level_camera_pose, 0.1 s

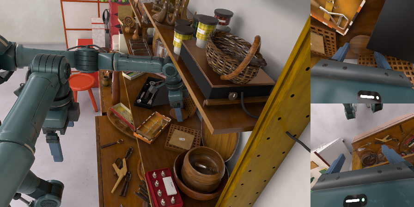R -188 490 437, 0 100 0, -4 0 100, 110. L 165 625 744, 31 95 -4, 12 0 99, 75. Camera 1535, 6 62 78, 99 -10 0
R453622359500600500496500600110 L541656436531595496512500599075

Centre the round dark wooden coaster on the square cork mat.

L541652434531595496512500599073
